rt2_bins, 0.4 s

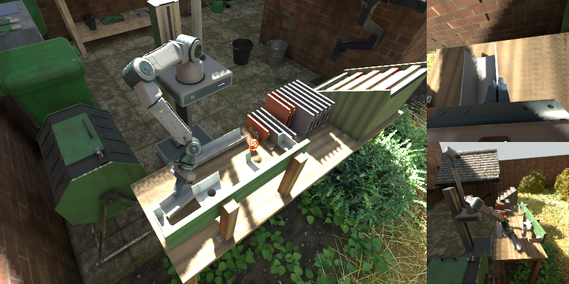R 529 -399 56, 25 -62 -75, -97 -12 -23, 2. Base. Camera 1015 -572 965, -52 40 -75, 60 80 1

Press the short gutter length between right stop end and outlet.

0 123 129 196 128 128 123 255 128 128 128
